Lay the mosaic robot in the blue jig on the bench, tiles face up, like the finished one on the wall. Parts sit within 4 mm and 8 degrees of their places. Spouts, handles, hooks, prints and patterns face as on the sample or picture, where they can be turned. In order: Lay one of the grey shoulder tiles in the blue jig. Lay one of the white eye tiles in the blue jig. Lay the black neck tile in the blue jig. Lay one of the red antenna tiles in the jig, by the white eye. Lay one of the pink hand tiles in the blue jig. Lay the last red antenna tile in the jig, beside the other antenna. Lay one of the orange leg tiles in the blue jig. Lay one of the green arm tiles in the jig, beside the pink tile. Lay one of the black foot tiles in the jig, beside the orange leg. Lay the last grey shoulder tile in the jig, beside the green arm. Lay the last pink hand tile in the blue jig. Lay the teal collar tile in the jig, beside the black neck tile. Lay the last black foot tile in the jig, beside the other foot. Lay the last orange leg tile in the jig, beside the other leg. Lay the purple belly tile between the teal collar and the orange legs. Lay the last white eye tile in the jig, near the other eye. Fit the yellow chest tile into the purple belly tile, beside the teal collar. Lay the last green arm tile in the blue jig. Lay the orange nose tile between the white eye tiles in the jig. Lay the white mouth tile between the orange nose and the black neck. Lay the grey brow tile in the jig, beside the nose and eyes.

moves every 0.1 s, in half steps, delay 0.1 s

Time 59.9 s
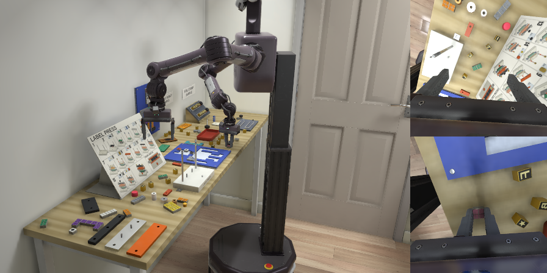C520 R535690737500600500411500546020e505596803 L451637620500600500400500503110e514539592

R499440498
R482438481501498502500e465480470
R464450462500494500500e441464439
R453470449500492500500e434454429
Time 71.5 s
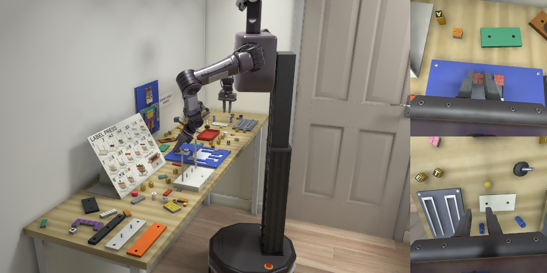C520 R537666831500600500407500536026e593547833 L461685710448583520536500593019e485577634

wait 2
L500500496
L500504496
L501506497
L502506499
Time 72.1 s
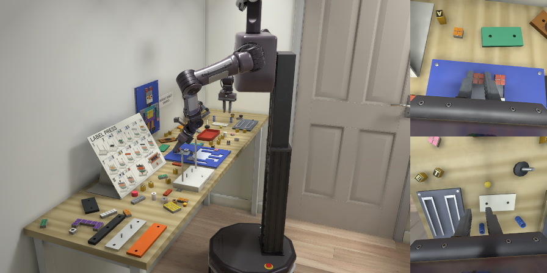C520 R537666831500600500407500536026e593547833 L460685709448583520536500593019e485577634

L499504498e505510496
Le505510496
L501500497
hold
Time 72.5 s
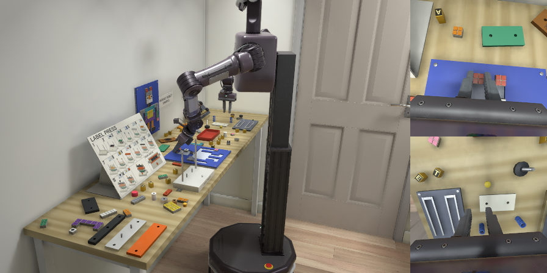C520 R537666831500600500407500536026e593547833 L460686710448583520536500593019e485579633

hold
L502500499500502500510
L504500499500502500506
hold
hold
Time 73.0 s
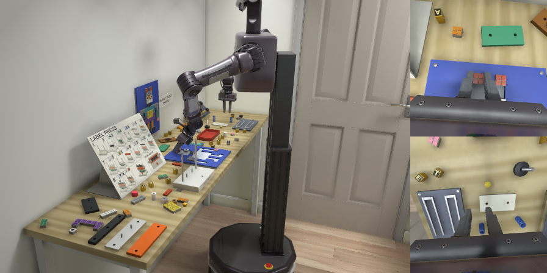C520 R537666831500600500407500536026e593547833 L460686710448583521537500593019e485579633

hold
hold
L501486497
L501462497
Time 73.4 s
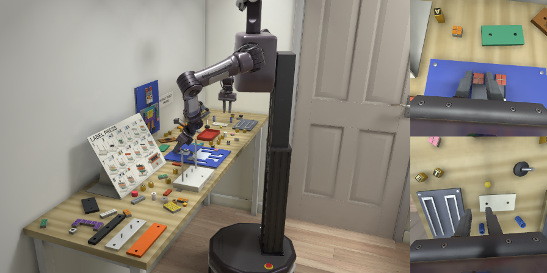C520 R537666831500600500407500536026e593547833 L460686710448583521537500593025e485578633

L500450478499500498500
L498450445497500493500
L497460413495502487503
L498472398494502485500
